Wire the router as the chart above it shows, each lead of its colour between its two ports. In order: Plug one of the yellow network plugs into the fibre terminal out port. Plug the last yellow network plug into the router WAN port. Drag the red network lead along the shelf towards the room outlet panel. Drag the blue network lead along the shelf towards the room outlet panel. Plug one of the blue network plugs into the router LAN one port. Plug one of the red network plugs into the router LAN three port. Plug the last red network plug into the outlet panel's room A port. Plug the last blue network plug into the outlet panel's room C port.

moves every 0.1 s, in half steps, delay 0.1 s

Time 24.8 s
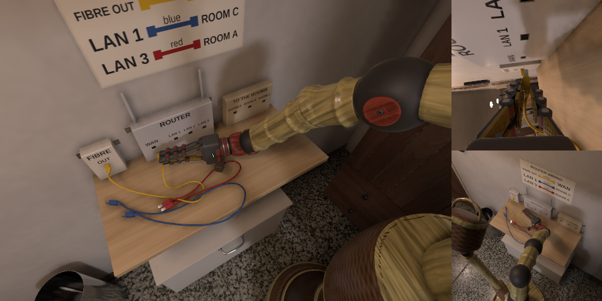C550 R452640361402506483507600498012e566555324

R497500498507494510500
R501496498502498504500
hold
hold
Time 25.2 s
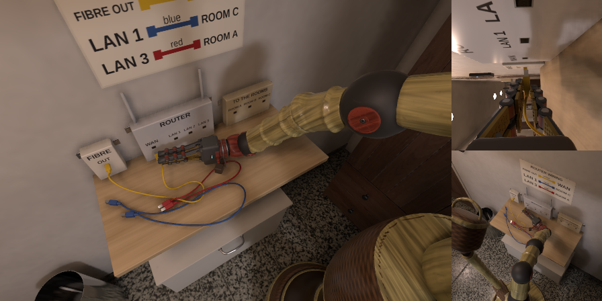C550 R452640361402502480502600501012e565558325

hold
hold
R501496498
hold
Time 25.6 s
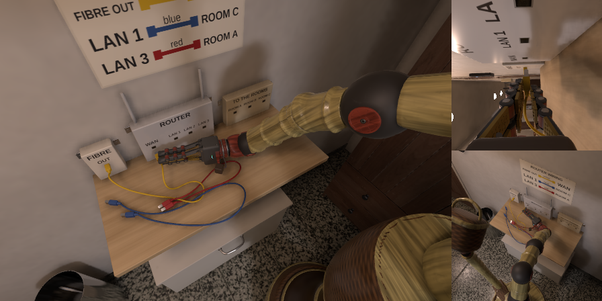C550 R451640361402502480502600501012e565559325

hold
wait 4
R497494510
R493494524
R492494526
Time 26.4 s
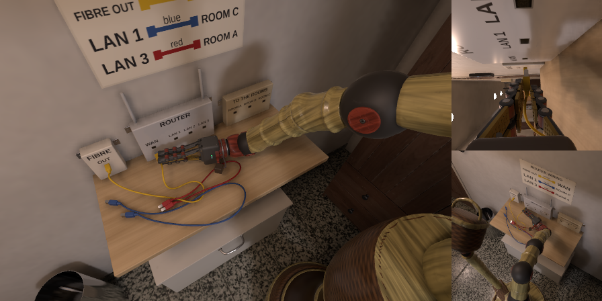C550 R451640362402502480502600501012e565560327

R493496517
R494496508
R492494504
R494494505
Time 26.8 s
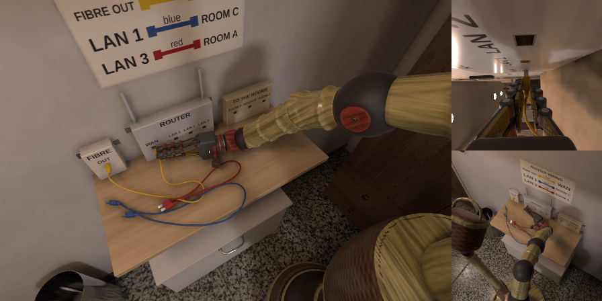C550 R449640366402502480502600501012e564561328

R495496511
R491496516
R490496517500500500500
R490496517
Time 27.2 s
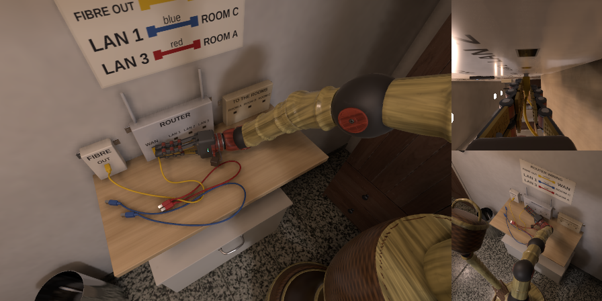C550 R448640368402502479501600501012e563563330

R489496519
R491496516
R488496516
R492496511
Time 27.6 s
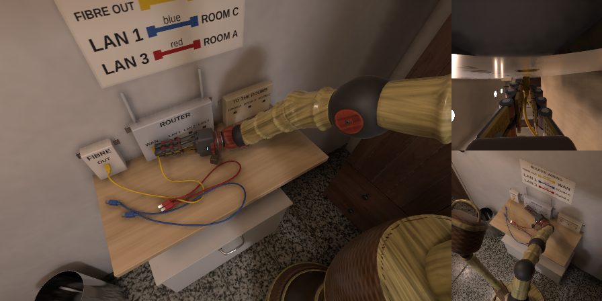C550 R447640369403502477501600501012e562564331

R494496505
R496496502
R497496500
R499496502
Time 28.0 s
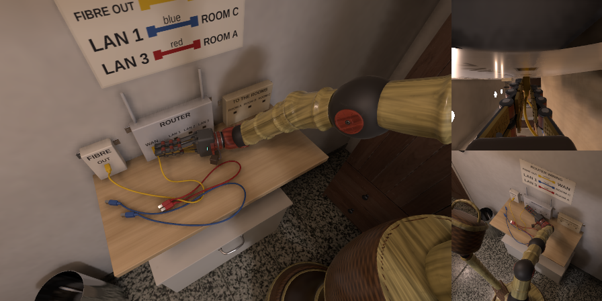C550 R447640369402501478501600501012e563564330

hold
R499496502
hold
hold
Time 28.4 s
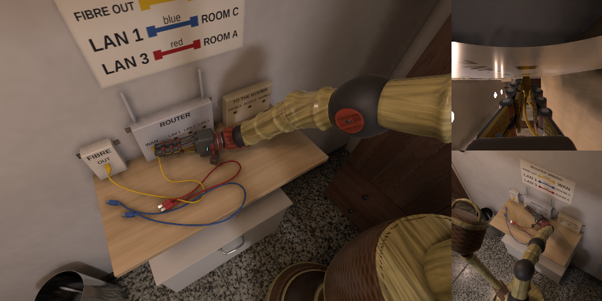C550 R447640369402502479501600501012e563563330

R501496498
R502496497500502500513
hold
hold
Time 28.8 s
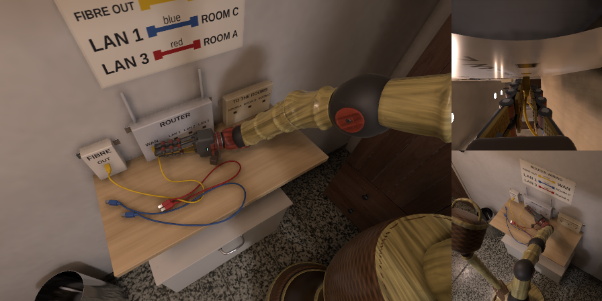C550 R447640369402501479501600501012e563563330

hold
hold
hold
hold
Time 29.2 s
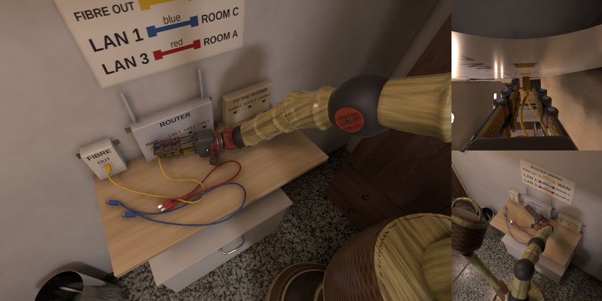C550 R447640368402502480502600501025e563562329

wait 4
R504494498
hold
R502494497
hold
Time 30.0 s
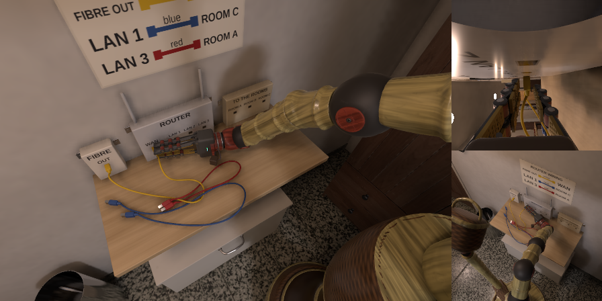C550 R447640368402502480502600501025e563562329

hold
R516494502
R529492504500500497500
R538488502497498490500
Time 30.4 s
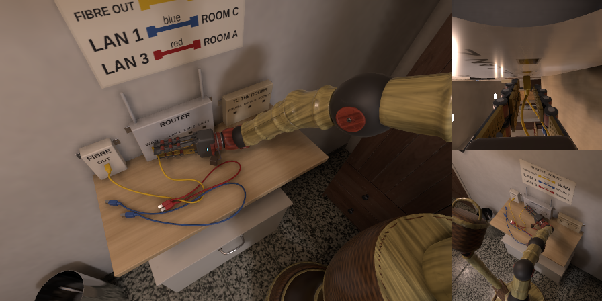C550 R449640369402502480502600501025e565561329

R537482497494496484500
R535478495491494474500
R535476493490492466500
R537474492489494463500
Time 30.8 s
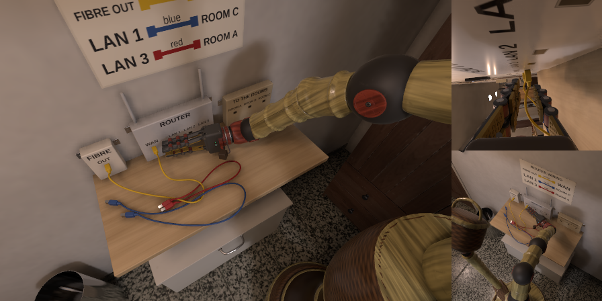C550 R456637368404515477516599496025e569548329

R541474490491494461500
R547474489493496461500
R550478489493498461500
R554480487495498462500
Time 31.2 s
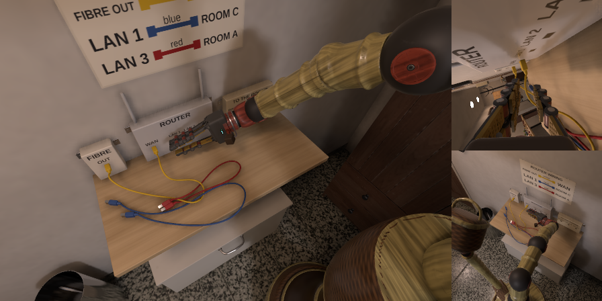C550 R466632366412539472543590490025e574532325

R555482488496500460500
R557482489497502459500
R558484487499502460500
R561486487501502461500
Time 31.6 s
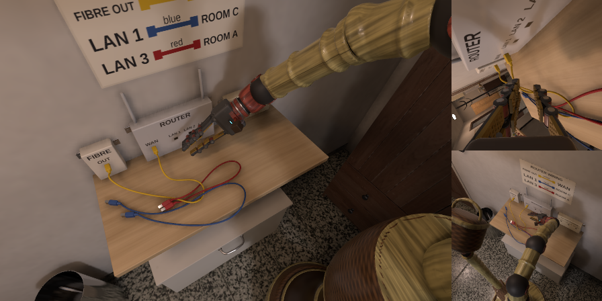C550 R477630364426561472566574487025e578518320

R561488487502504460500
R561490487503506461500
R561494487505508462500
R561496487506510460500
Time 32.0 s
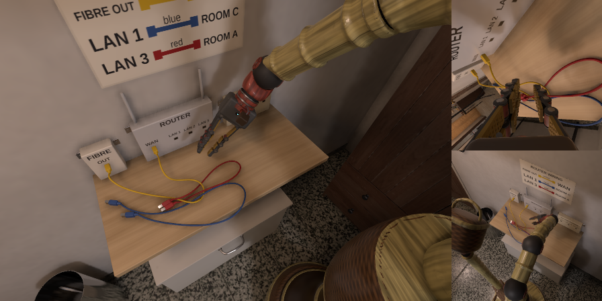C550 R490628361444579476583554484025e581506314

R559498486508510461500
R555500488509510463500
R554504487511510461500
R548506487514512463500
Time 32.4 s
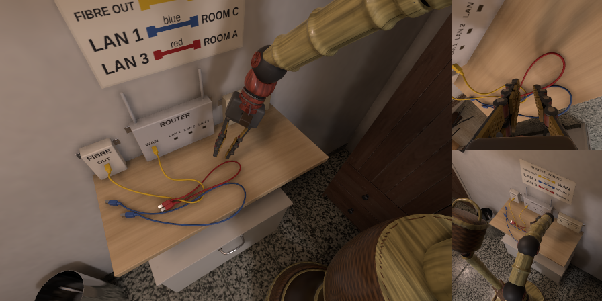C550 R502629359466593484593531479025e581499308

R544510487514514466500
R537516489516514467500
R529518491518514468500
R520518492517512473500
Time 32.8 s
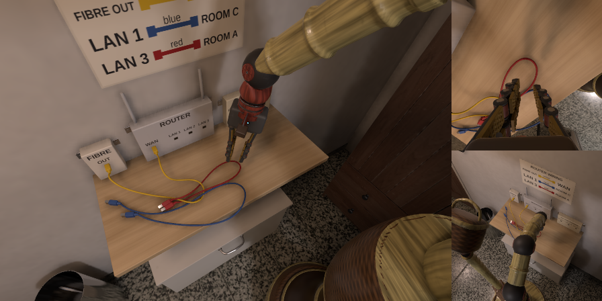C550 R511632357489599497595510472025e578497304

R512514494515510479500
R507506497
R503498500503502495500
R503496500
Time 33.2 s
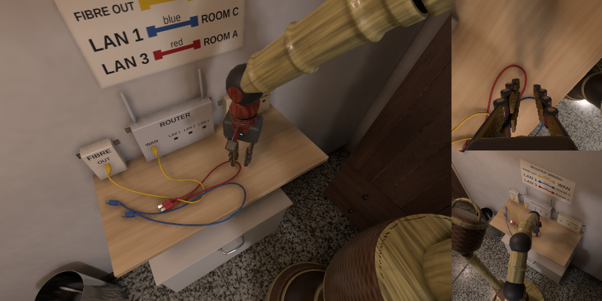C550 R513635356501600505594500466025e575498303

R502496497500500500500
R502500497
R501514498500506500500
R500530500500514500500
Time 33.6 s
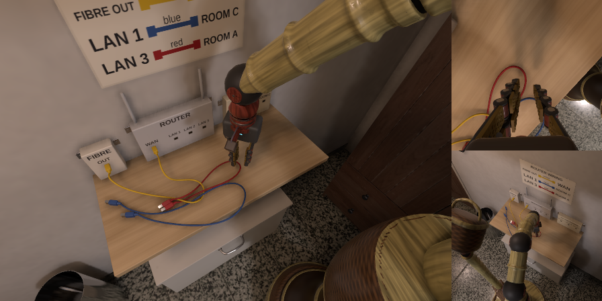C550 R513636356502600505594500466025e574499304

R499540502500518500500
R500544503500518500500
R503540500499512502500
R503532500500508503475
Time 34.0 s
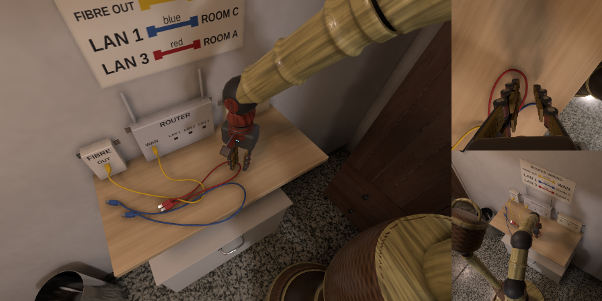C550 R512645357503600504589499454025e569504307

R504522498
R504514498
R503506500
hold
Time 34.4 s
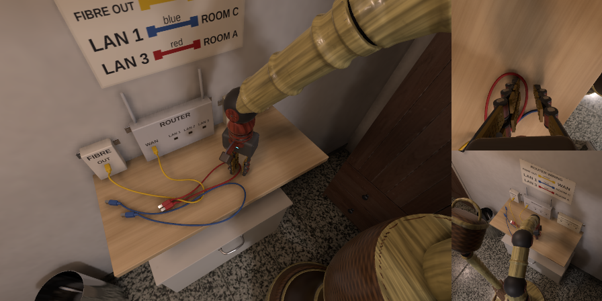C550 R512650357502600504588500452021e568506308

hold
hold
hold
hold
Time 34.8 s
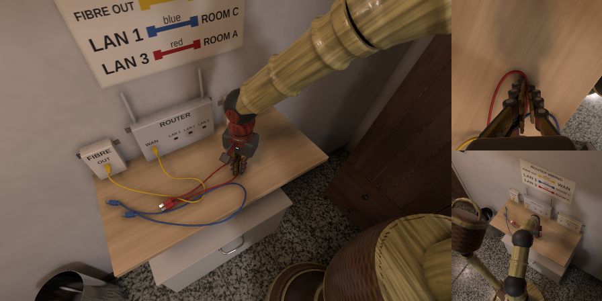C550 R512650357502600504588500452004e568506308

R516492509500494500500
R532488520500486500500
R546484532500480500500
R552484537500478500500
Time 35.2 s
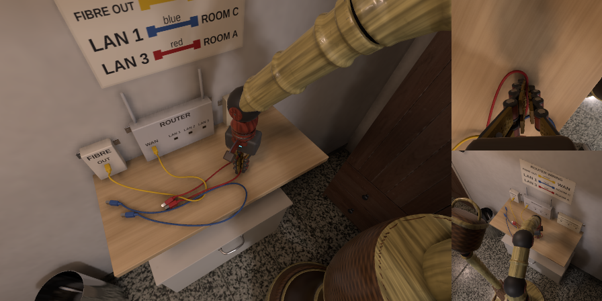C550 R516649360502600504591500459003e572504310

R556490539501476498500
R556494539501476498500
R554494541501476498500
R557496540501474498500
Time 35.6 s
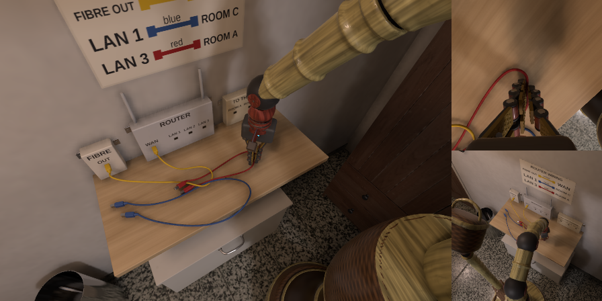C550 R528648369501600504597500475003e577503313

R560496540501474498500
R560496540501474498500
R557496540503476500500
R556498542503476500500
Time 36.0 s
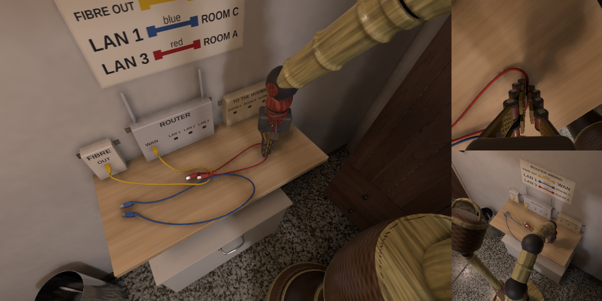C550 R540648377500600505600500495003e583502317

R557496540501474498500
R557496540501474498500
R557496540501474498500
R557498540501476498500
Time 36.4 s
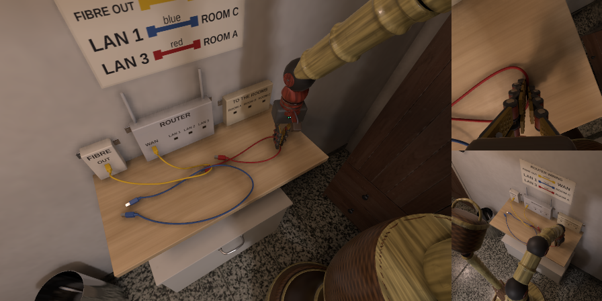C550 R552648387499600505599500514003e589502322

R557500540501476498500
R554504538501476498500
R549506532501480498500
R537506524500484500500
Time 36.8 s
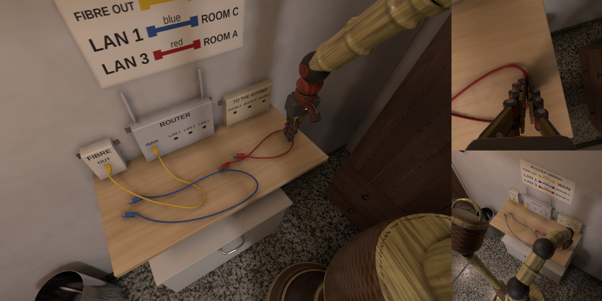C550 R563649395499600505595500531003e593504327

R521500512500490500500
hold
hold
hold
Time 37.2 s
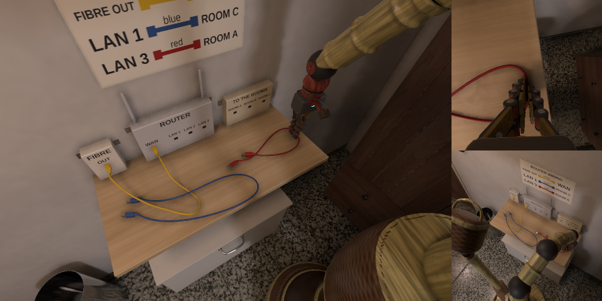C550 R567650398499600505593500537003e594504328

R503498500
Re502514497
hold
hold
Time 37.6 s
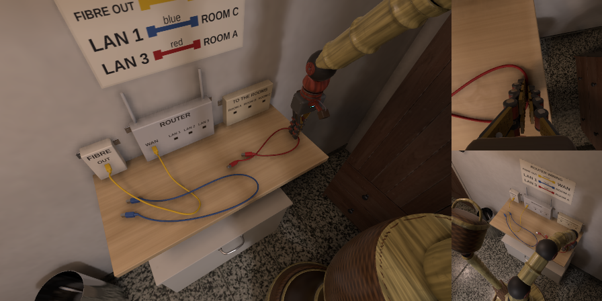C550 R567650398499600504593500537003e595505328

R501496498502500501522
R501496498
hold
hold
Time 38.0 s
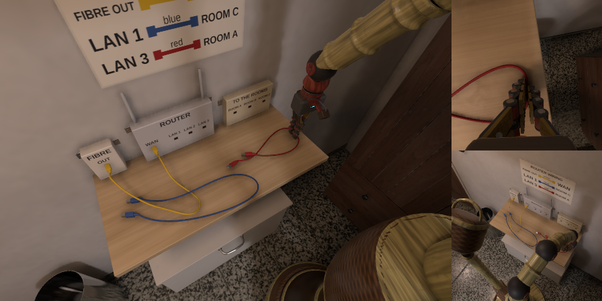C550 R567650398498600505593500537005e595505327

hold
hold
hold
hold
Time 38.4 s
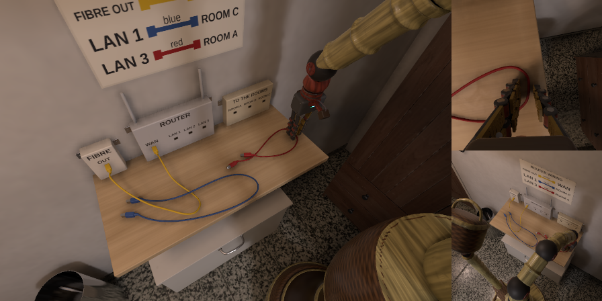C550 R567650398498600505593500537026e595505327

hold
hold
R502484497
R503470495500498500500
